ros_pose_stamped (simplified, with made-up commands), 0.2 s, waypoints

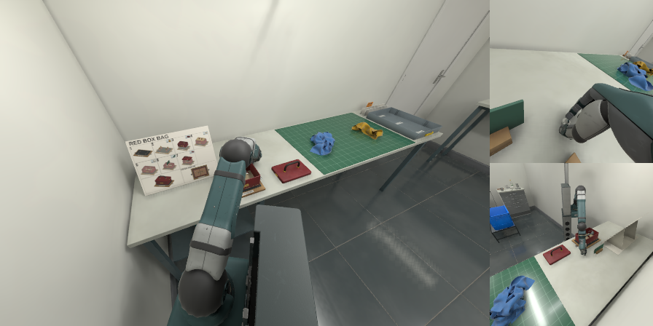R 1 -722 15, 30 -17 -94, -53 -85 -2, 6, tips 15 31 124, 16 59 126, 7 44 74. Base. Head -83 41. Camera -50 89 723, 9 -75 -66, -99 -12 0
pose: {position: {x: 0.0012, y: -0.7219, z: 0.0154}, orientation: {x: 0.946, y: -0.274, z: 0.171, w: 0.041}}
gripper: {position: 0.0057}
thumb: {thumb_x: 0.0152, thumb_y: 0.0307, thumb_z: 0.1244}
index: {index_x: 0.0156, index_y: 0.0588, index_z: 0.1259}
middle: {middle_x: 0.0066, middle_y: 0.0440, middle_z: 0.0743}
base: {forward: 0.0000, left: 0.0000, turn_left: 0.000}
head: {pan: -1.448, tilt: 0.719}

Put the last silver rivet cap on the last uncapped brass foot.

pose: {position: {x: 0.0013, y: -0.7219, z: 0.0152}, orientation: {x: 0.946, y: -0.274, z: 0.170, w: 0.041}}
gripper: {position: 0.0000}
thumb: {thumb_x: 0.0158, thumb_y: 0.0376, thumb_z: 0.1228}
index: {index_x: 0.0162, index_y: 0.0524, index_z: 0.1233}
middle: {middle_x: 0.0066, middle_y: 0.0440, middle_z: 0.0723}
